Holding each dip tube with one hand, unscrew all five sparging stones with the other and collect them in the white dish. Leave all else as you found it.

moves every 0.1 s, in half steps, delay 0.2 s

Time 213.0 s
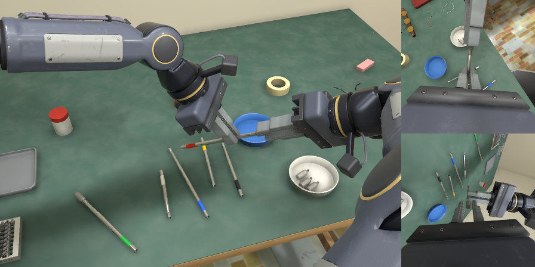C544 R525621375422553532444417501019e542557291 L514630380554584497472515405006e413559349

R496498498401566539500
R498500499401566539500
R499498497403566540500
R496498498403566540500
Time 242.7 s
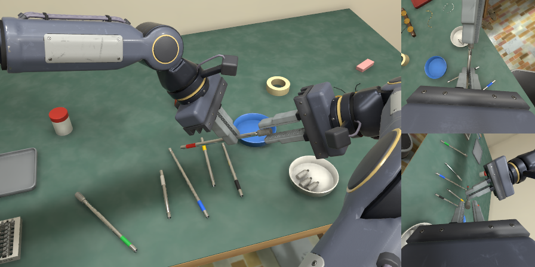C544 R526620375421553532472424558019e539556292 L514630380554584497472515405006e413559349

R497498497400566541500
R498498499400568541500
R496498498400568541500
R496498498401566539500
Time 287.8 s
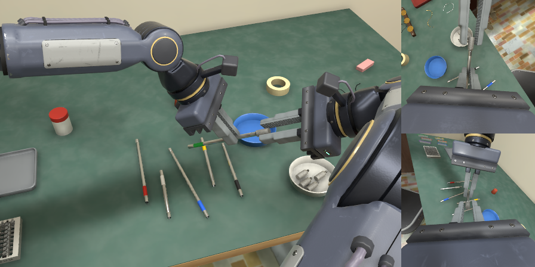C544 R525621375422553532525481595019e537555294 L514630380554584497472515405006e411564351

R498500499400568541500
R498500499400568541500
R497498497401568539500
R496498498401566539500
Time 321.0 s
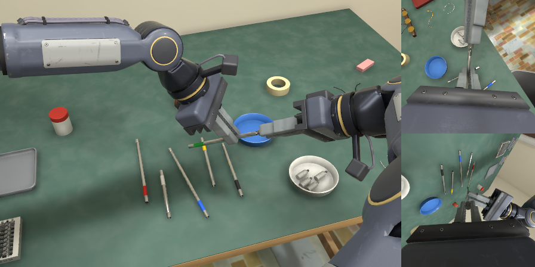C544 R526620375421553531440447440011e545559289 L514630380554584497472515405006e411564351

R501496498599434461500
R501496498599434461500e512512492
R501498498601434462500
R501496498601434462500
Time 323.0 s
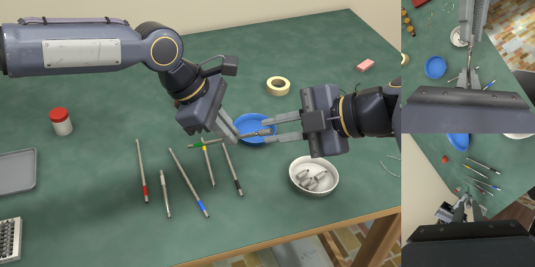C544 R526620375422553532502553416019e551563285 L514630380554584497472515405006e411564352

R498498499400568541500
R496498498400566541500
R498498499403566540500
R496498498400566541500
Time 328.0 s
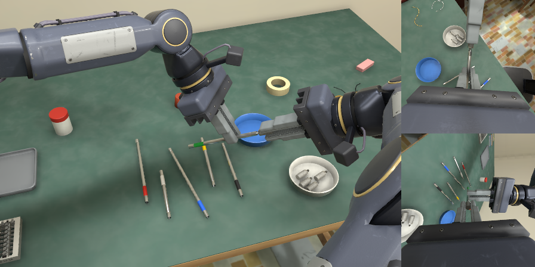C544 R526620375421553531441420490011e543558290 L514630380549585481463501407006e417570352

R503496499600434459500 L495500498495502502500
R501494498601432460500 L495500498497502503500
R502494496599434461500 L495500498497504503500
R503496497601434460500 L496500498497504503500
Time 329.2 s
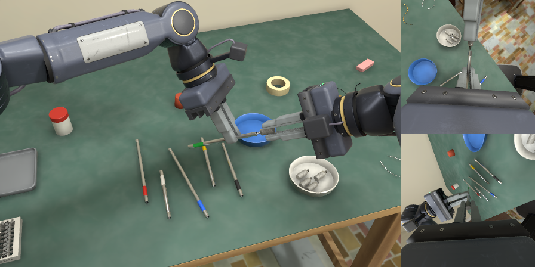C544 R527620374421553532534580450011e553565283 L514630379545585471458491410006e423575352

R496498498
R499496497
R510490493498502499500 L493498497498496504500
R522484490490508498500 L485500493495488506500
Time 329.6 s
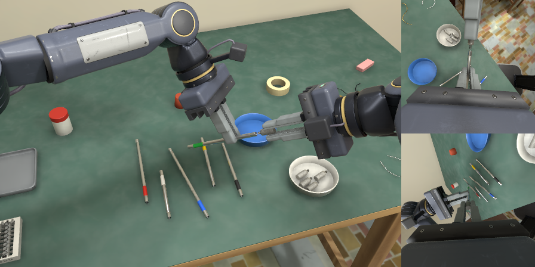C544 R527620374421553532534580450011e553565283 L513630380545585471458491410006e423575352

R533484491470528498500 L470504489490474513500
R535488491451546497500 L456510485486460520500
R535496496443558496500 L443510481481446527500
R536504503443564496500 L434512477480436530500
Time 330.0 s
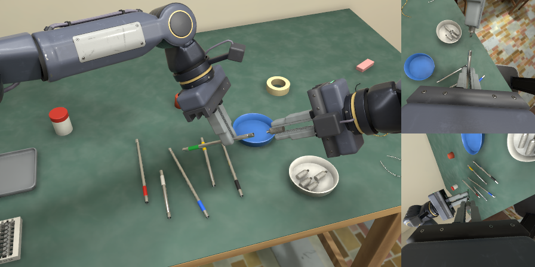C544 R533618373426558534527572436011e551559281 L510631378542586472471484406006e418570352

R535512509446568498500 L430514475479430532500
R534518513451568497500 L430516475480430530500
R530524516453572496500 L430516475482428531500
R527524519457576498500 L429514477482426529500e471452481
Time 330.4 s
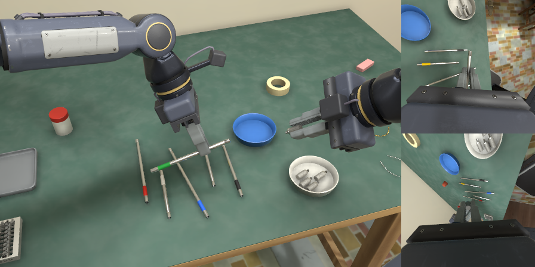C544 R540619374443574537491540409011e545552282 L497634374535591478520470407006e408559350

R525524518463578499500 L432512476485426528500e478454477
R523526517468580499500 L429514477488424527500
R523526517471580500500 L430514475488424526500
R523526517474582499500 L430514475491424525500
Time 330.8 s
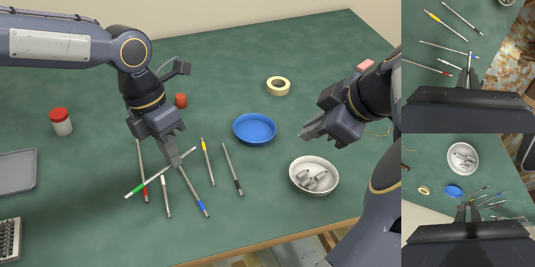C544 R546625378465585539444513419011e537547287 L483638369526595483569470434006e403548345

R523526517480582500500e444496541 L432514476492426523500
R522524519486586498500 L430514475495424522500
R523526517490586498500 L429514477497422521500
R522526514495586498500 L432514476498422519500
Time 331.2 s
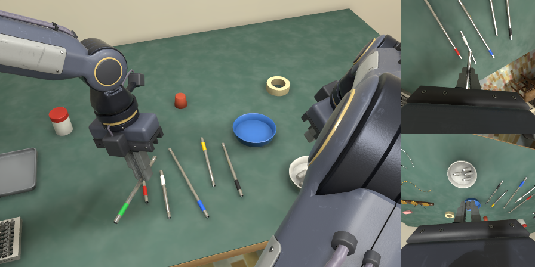C544 R551630382487592538407503462011e526546295 L468641365517598489597481483006e402538338

R521526512499584497500 L436520477499424517500
R518528513503586497500 L437532478501422518500
R517530510508586497500 L451546482503422517500
R516528507512584497500 L466554487504426515500e552506497
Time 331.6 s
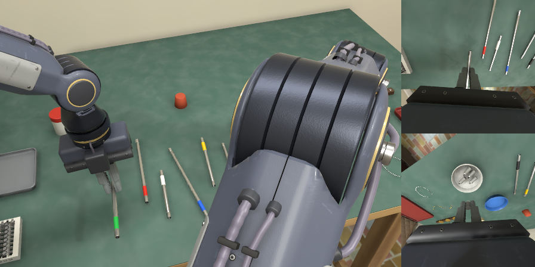C544 R556636385511593535403504522011e514548303 L455645360508600495593494537006e404532331

R514526504515574496500 L481558494504450511500e548520511
R508524501513560495500 L490556498503476503500
R503522499509536495500 L496542498502494501500
R501520498505518498500 L499526497500498500517
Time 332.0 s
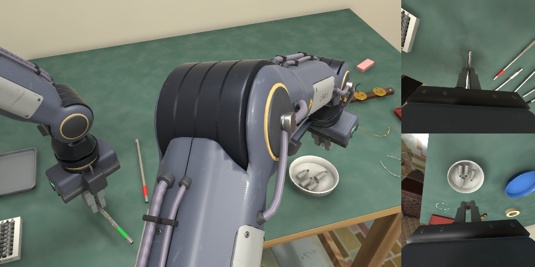C544 R559642387532590530429501571011e501555311 L448657359500600500569500573006e413534332

R500514496
L499502497
hold
hold
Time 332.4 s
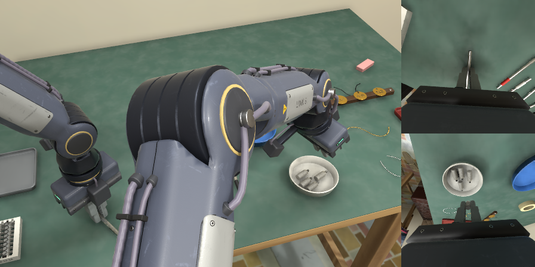C544 R560646387537588529439500579011e498558312 L448662359500600500567500574017e415536333

hold
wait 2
R501518498 L501478498
R501536498 L501452498
R499544497 L500418500
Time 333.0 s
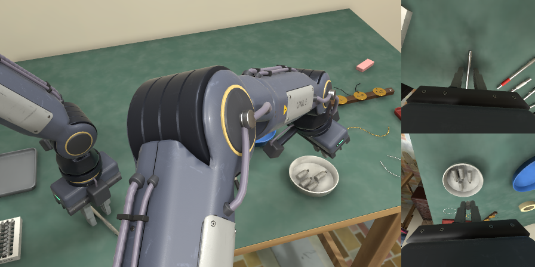C544 R560647387537588529439500579011e499558313 L448660358500600499567500574023e414536332

R498536499 L499400497
R498526499 L499410497
R501516498500500500510 L499438497
L500470500
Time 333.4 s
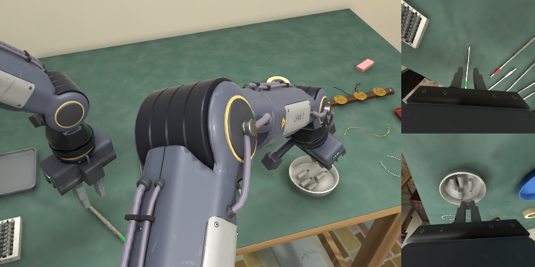C544 R560655387537588529439500579011e499563315 L448643358500600500567500574023e407527324

hold
hold
L499500497
hold
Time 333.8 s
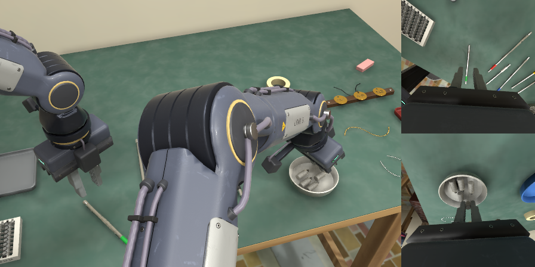C544 R560656387537588529439500579021e499564315 L448639359500600500568500574023e405525323

hold
hold
R495478496
R491452491
R484416486
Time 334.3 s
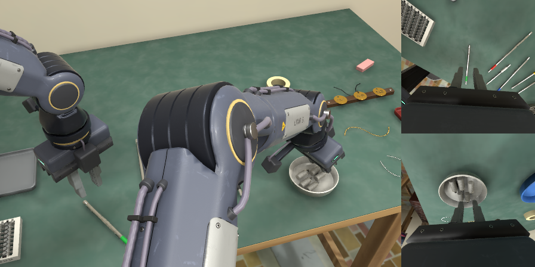C544 R560655387537588529439500579021e499563314 L448639358500600500568500574023e405525323

R481398485
R484410486
R490442489
R496470494
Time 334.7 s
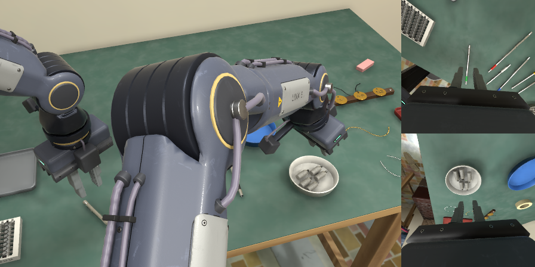C544 R556637385537588529438500579021e495550309 L448639358500600500568500574023e405525323

hold
hold
hold
hold
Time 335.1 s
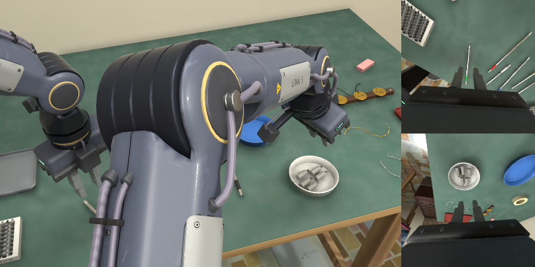C544 R556634384537588529439500579021e495548307 L448639358500600499568500574023e405525323

hold
hold
hold
hold
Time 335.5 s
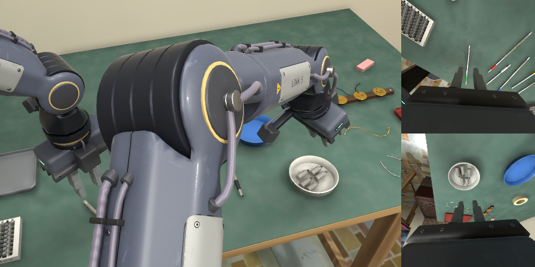C544 R556634384537588529439500579021e495548308 L448639358500600500568500574023e405525323

hold
hold
hold
hold
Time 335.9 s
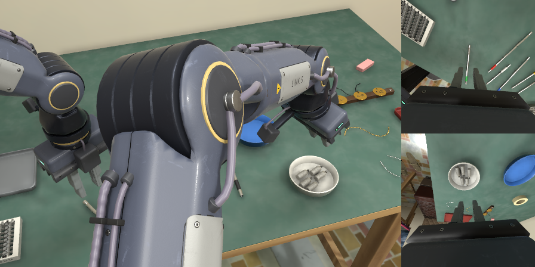C544 R556634384537588529439500579021e495548308 L448639358500600500568500574023e405525323

done
